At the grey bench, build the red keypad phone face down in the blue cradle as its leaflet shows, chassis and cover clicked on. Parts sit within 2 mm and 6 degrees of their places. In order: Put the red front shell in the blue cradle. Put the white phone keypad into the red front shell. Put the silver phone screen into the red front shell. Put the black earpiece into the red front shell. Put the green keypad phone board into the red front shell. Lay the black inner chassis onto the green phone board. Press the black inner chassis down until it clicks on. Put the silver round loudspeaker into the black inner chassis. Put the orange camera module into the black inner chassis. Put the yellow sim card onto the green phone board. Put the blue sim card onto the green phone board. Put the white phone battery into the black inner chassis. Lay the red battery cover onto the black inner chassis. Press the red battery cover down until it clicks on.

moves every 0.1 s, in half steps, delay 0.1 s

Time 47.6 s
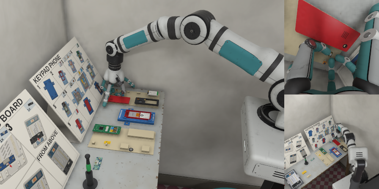C534 R474672507496600500419497558018t500483632i611464631m510514633r490514633l388464629e552566453

Rt500504501m497496500r503496500
R503500500t500504501m497496500r503496500
Rt500505500m497496500r503496500
Rt500505501m497495500r503496500
Rt500505500m496495500r504496501
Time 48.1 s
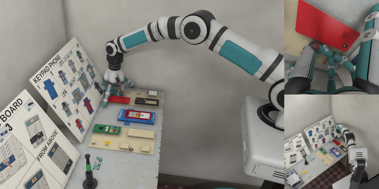C534 R474672507496600501419496558004t500491633i611464631m507509633r493508633l387464629e552566453

Rt500501498m498499498r502499498
Rt500502497i499500500m498498497l503501503
Ri498501502l504501504
Rt500502498l505502505
Ri499500500l505501504
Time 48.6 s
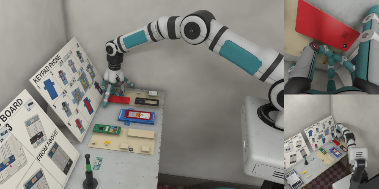C534 R474672507496600501419496558004t500491633i608465634m507508633r493507633l390464632e552566453

Rl502500501
hold
Rt500501499i498501502m499499499l501500501
R503500500i499500501r501500500
R503498500t500499500i500500501m500501500r500501500
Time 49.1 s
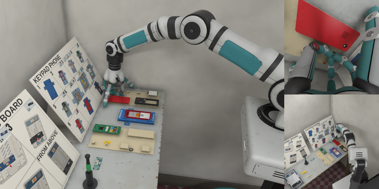C534 R474672507496600501419496558004t500491633i607465634m507508633r493507633l392465633e552566453

Ri501500499r499501500l501500500
R501496499500498500500t500499500m501501500r499501500l499500499
R498496496501492499500t500498500m501501500r499501500l499500500
R498498496501490499500t500496500m502503500r499503500
R501500496503492500500t500496500i503499498r499504500l498500499
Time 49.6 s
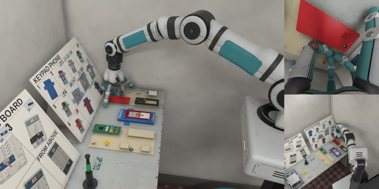C534 R474672506497600501416497555008t500489633i607465634m508510633r492508633l391465633e552566453

R501500496i504499497l498499498
R500500497500498500500i503499497m500501500l497499497
hold
Rt500499501m500501500l498500498
Ri502499498
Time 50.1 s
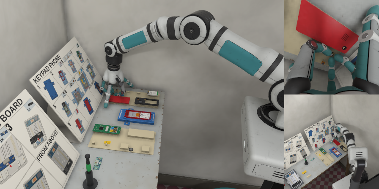C534 R474672506497600502415497553013t500486632i607465634m509512633r491512633l390464631e552566452

Ri502499498l498500498
Rt500498501i504499496
Rt500501501i506498495m499498500r501498500l497500498
R501500499t500504501m497496500r503496500
Rm497496500r503496500
Rt500505501m497496500r503496500
Rt500505500m497495500r504496500
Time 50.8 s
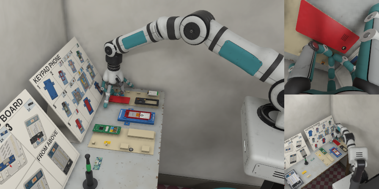C534 R474672506497600502415497553006t500490633i611464631m507509633r493508633l389463631e552566452

Rt500501499m499499499r501499499
Rt500501497i499500500m498498497r502499497l500501500
Ri498501501l502501502
Ri498501501
Rt500502499l503501503
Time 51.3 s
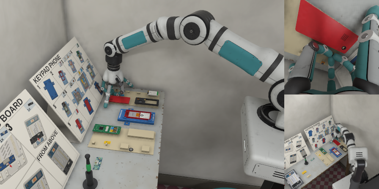C534 R474672506497600502415497553005t500490632i606466635m507508633r493508633l390464632e552566452

Ri502499499
hold
hold
R503488500i499500500
R504474496i498501502
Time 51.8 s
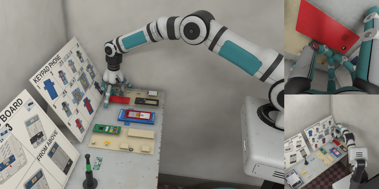C534 R474672506497600502415497552005t500490632i607465634m507508633r493508633l392465634e552565452

R509460481500494500500i497501503
R518458462500490500500
R528470439501484499500i501500499
R537486417500478497500
R541494407497474497500
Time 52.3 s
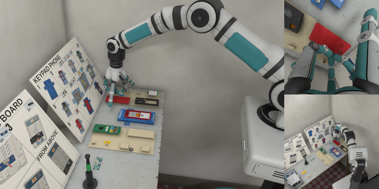C534 R480664493498600502409497542005t500490632i604466637m507508633r493508633l392465634e556550445

R542496406499474499500
R541496410500476497500
R540494414500478497500
R534494426499480499500
R528498442497484497500
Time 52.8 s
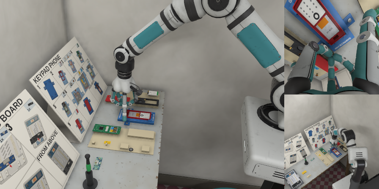C534 R490663470499600501402499522005t500490632i604466637m507508633r493508633l392465634e561538435

R517508464497490497500
R509516481499494499500
R505512494
hold
hold
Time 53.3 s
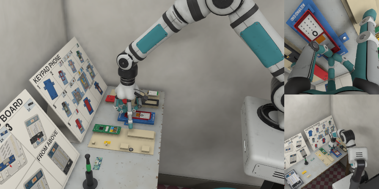C534 R493666463500600500401500515005t500490632i604466637m507508633r493508633l392465634e562535432

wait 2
R501504499
R501508499499498501500
R500508500
R501508501t500501499i503499498m499499499r502499499
Rt500501500i501500499r501500500
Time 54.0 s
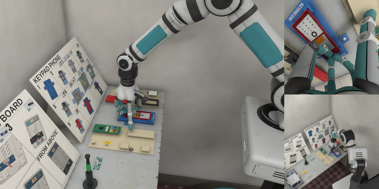C534 R493667463500600500401500514005t500490632i604466637m507508633r493508633l392465634e561536432

R501502501t500499500i499500500m500501500r500501500
Ri499500501r499501500
Rt500498500i497501502m501501500
R503500500m501502500r499502500
Rt500497500i499500501m502504501r498504501
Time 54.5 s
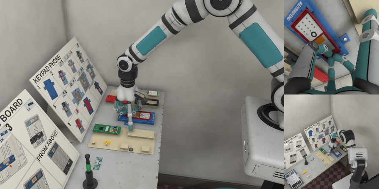C534 R493668463500600500401500514007t500488633i602467638m507508632r492508632l392465634e561536432

Rt500497500i500500501m503504501r497504501
R501500501500500500500m503504501r497504501
Ri501500499
Ri501500499
R503498500t500498500i502499499m502504501r498503501
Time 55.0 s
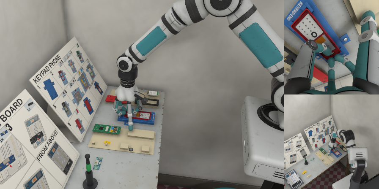C534 R493668463500600500401500514015t500485633i602467638m510512632r490512632l392465634e561536432

R503494500t500494500i506498495m504507501r496506501l499500499
R500490500t500491500i508497493m506510500r494510500
R500484500t500490500i508498494m505508500l496499496
R501480499t500490500i505498495m505507500r495508500l496499496
R501478496500500503500t500489503i503499498m505507503r495507503l493498494
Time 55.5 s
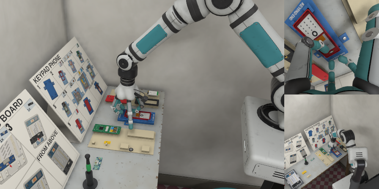C534 R492666463500600500401500514037t500475633i611464631m516522633r484522633l393465634e562535432

R500476492500500506500t500489507i502499498m506508507r494508507l495498495
R496478486502500507500t500491509i502499498m505507509r495507509
R495484482502500510500t500491510m506508510r495506509l496499496
R495488479503500511500t500491506m507509507r493509507l496499496
R493488478504500514500t500490503m507509504r493509504
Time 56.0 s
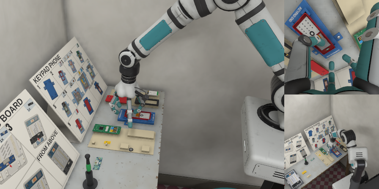C534 R491661460493600501401493514067t500458644i613463629m525534644r476533644l390464632e565531429

R493488478502500513500r495507502
R495490479502500513500
R493490481502498513500t500497500
R493490478503498511500t500498501
R493490478503500511500
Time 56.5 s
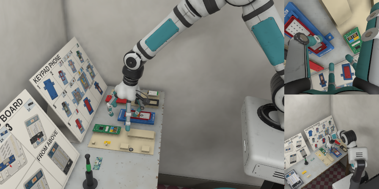C534 R488658454481598504403481513086t500449646i613463629m530542647r470541647l390464632e569527425

R495490479502500513500
R495490479502500513500
R493490478502500513500
R493490478502500513500
R495488479502500513500
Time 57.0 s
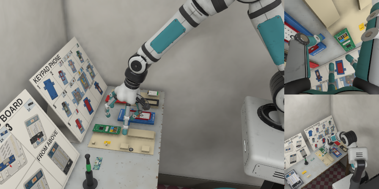C534 R486656447470595507406470512087t500448647i613463629m530542647r470541647l390464632e572524421

R495490479502500513500
R495492479503500511500
R495490482502500510500
R496490483502500510500
R496492486502500510500
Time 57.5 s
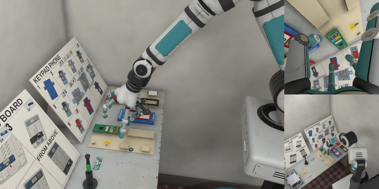C534 R483653441460591509410459511087t500448647i613463629m530542647r470541647l390464632e575521417

R496494486502500507500
R497494489502500507500
R498494490500500506500
R500496494
R501498499500500503500
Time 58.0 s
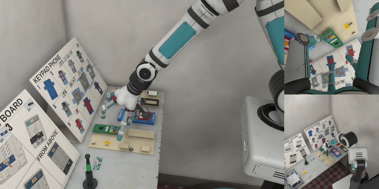C534 R482652438455589510412454511087t500448647i613463629m530542647r470541647l390464632e576520416

hold
R501498501500500500500
hold
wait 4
R503498503
hold
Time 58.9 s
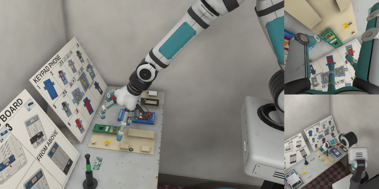C534 R482652438454588510412453511087t500448647i613463629m530542647r470541647l390464632e576520416

hold
hold
R494508500496500486500t500497500m502503500r498503500
R486518501493500472500t500493500m504505500r496506500
R483524501493500466500m504505500r496506500
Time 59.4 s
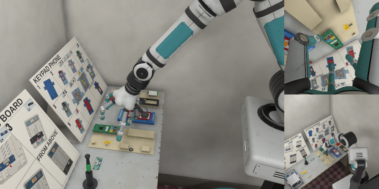C534 R481655438464593508408463512093t500445647i613463629m532544647r468544647l390464632e572523417

R486524501493500466500m503504500
R487522499493500466500
R487524499493500466500
R487530499493500472500
R490536499493500478500
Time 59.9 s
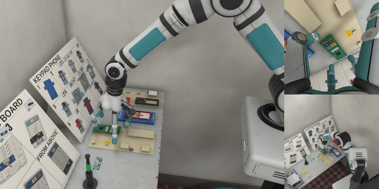C534 R477663438494600502401494514101t500442647i613463629m535548647r466547647l390464632e558535419

R497532500
R501524501500500497500
R501510501
hold
hold
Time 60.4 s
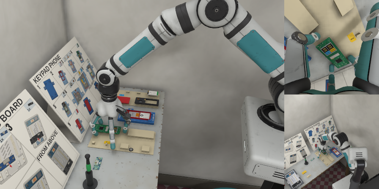C534 R477668438500600500401500514101t500442647i613463629m535548647r466547647l390464632e553540420

Rt500502500m499499500r501499500l497499497
Rt500505500m497496500r503496500
hold
Rt500505500m497496500r503496500
Rt500505500m497496500r503496500
Rt500505500m497496500r503496500
Rt500506500m497496500r503496500
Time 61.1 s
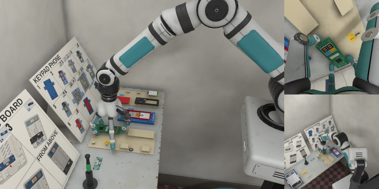C534 R477668438500600500401500514089t500448647i613463629m531543647r469543647l390464632e553540420

Rt500506500m497496500r503496500
Rt500502499m499498499r501499499
Ri498501502m498499499r502499499l499500499
Rl500499500
Ri497501503l501500500
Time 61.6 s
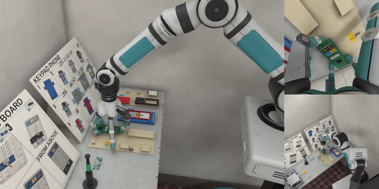C534 R477668438500600500401500514082t500453646i612464630m530540646r470540646l391465633e553540420

Rt500501500m499500500r501500500
hold
Rl502501502
R501496501
R501484501
R507472504
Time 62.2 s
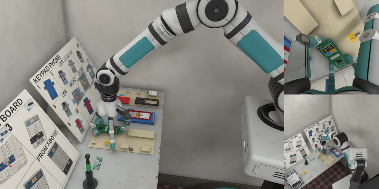C534 R476668438500600500401500514082t500453646i609464632m530540646r470540646l393465634e554540420

R526470518
R549476536
R571484550
R582488558
R584490562
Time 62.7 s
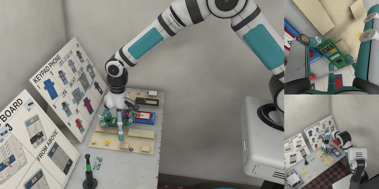C534 R486662445500600500401500514082t500453646i609464633m530540646r470540646l394466635e561533423

R582492561
R572494552501502499500
R559496539
R538506526
R522516514
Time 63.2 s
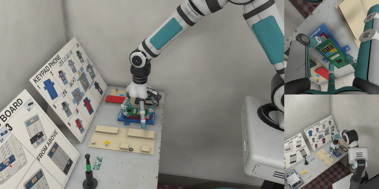C534 R506661459500600500401500514082t500453646i609464633m530540646r470540646l394466635e572526428

R509512505
hold
hold
hold
hold
R501508501499500501500
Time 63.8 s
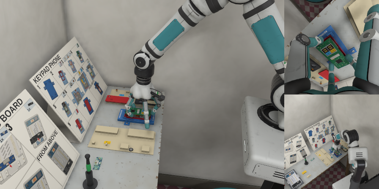C534 R509663461500600501401500514082t500453646i609464633m530540646r470540646l394466635e572526429

R503514500
R503510500
hold
hold
R500498500
R499498499
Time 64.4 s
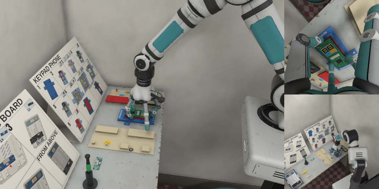C534 R509665461500600500401500514082t500453646i609464633m530540646r470540646l394466635e571527430

hold
hold
R501500501t500499500m499500500r500501500l499500499
Rt500495500i502499498m501502500r499502500l496499496
Rt500493500i503499497m501503500r498504500l493498494
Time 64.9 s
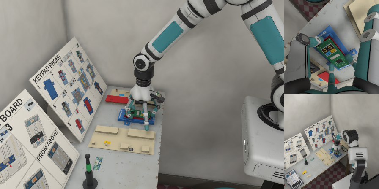C534 R508665461500600500401500514084t500452646i610464632m530540646r470541646l393465634e570527430

R503500500i503499497m501504500
Ri503499497
Rm501503500
Ri503499497
Rm500500501
Rm500499500
hold
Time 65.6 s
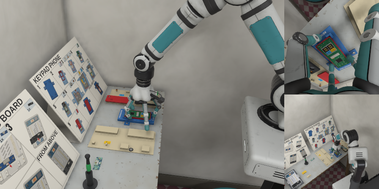C534 R508665461500600500401500514092t500446646i611464631m532544647r468544646l387463629e570528430

R499496501
R487488502
R475482504500500503500
R452486508
R431494511500500503500
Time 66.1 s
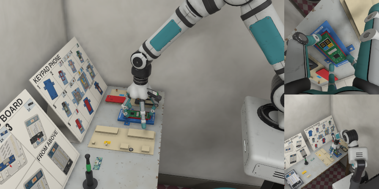C534 R504663462499600500401499515092t500446646i611464631m532543646r468544646l387463629e570528430

R421500513500500503500
R424500512502500504500
R434498510502500504500
R445498507
R462502506500500503500
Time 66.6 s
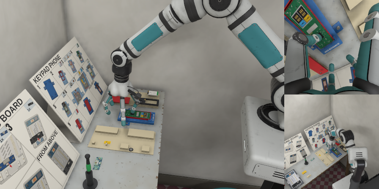C534 R484663465497600501401497515092t500446646i611464631m532543646r468544646l387463629e560537432

R480506504
R493504502500500503500
R501504501
R504504501
R506504500
R506504500t500502501
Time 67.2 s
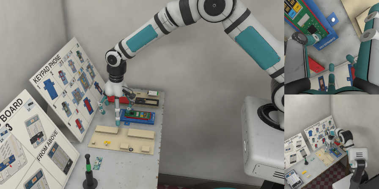C534 R480664465496600501401496515093t500445646i611464631m532543646r468544646l387463629e557540432

R506506500
R506506500
R507506501
R517498502
R531490501t500499500
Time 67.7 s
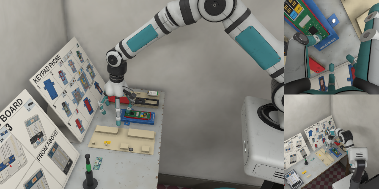C534 R481664465496600501401496515090t500448647i611464631m532543646r468544646l387463629e558539432

R560486503500500500500t500498500
R585486504498500496500
R591490507498500496500
R582492504498498496500
R562492502501500496500
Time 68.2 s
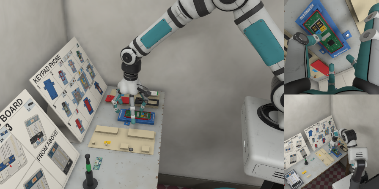C534 R497661466498600500401498515092t500446647i611464631m532543646r468544646l387464629e567531432

R544494502501500496500
R524498500
hold
R501498501
hold
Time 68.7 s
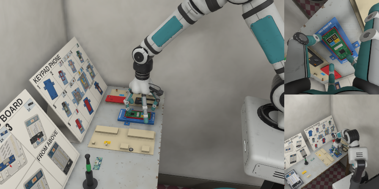C534 R507661466500600500401500514092t500446647i611464631m532543646r468544646l387464629e572527431

R501494501t500498500m501502500r499501500
R506476505500500503500t500495500m503504500r497504500
R512460514505500507500t500492500m505507500r495506500
R527470535514500518500m504505500
R540492555521500524500
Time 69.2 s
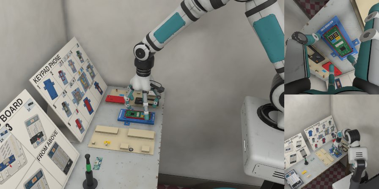C534 R509655469496600503401495514104t500440647i611464631m535548646r465548646l387464629e578522430

R549502563524500527500
R547504561523500529500
R538504553520498526500
R529502542517500520500
R520500523512500511500
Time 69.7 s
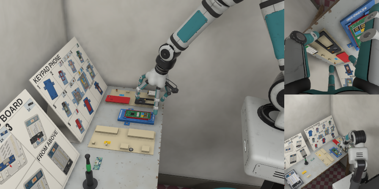C534 R518656484473594521405470510108t500438647i611464631m537550646r463550646l387464629e587519431

R509500508
hold
hold
R499506501489500488500
R494514503479500476500
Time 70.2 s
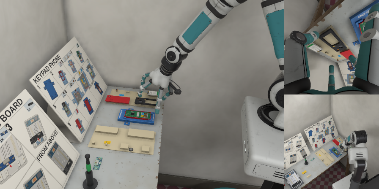C534 R520656488469591526406466509108t500438647i611464631m537550646r463550646l387464629e588518432

R492518503476500470500
R490518502476500470500
R493526502477502471500
R494532503480502477500
R496532502488500486500
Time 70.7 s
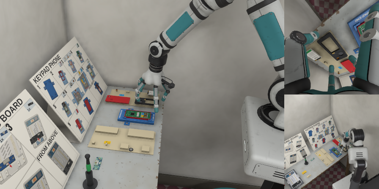C534 R519662488494600505401494514108t500438647i611464631m537550646r463550646l387464629e578526439

R500526500
R503514500
hold
hold
R501498499t500502500m498498500r502498500
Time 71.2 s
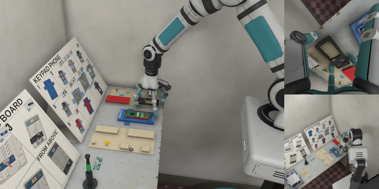C534 R518668488500600500401500514108t500438647i611464631m537550646r463550646l387464629e573532443

Rt500505500m497496500r504496500
Rm497496500
Rt500505500m497496500r503496500
Rt500505500m497496500r503496500
Rt500505500m497496500r503496500
Rt500505500m497496500r503496500
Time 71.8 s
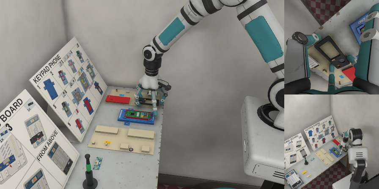C534 R518668488500600500401500514095t500445647i611464631m533545646r468545646l387464629e573532443

Rt500501500m499500500r500500501
Rt500502499i500500499m498499500r501499500l502501502
Ri499501501l504501503
Rr503497500l504501504
Rt500502500i501500500m498498500l505501504
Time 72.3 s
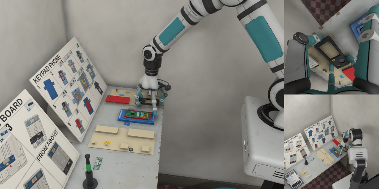C534 R518668488500600500401500514091t500448646i608465634m532543646r468543647l390464632e573532443

Rr502498500
Rl502501502
Ri498500501l501501501
Ri497501502
R501498499i497501502l500500499
Rr503499500l501500500
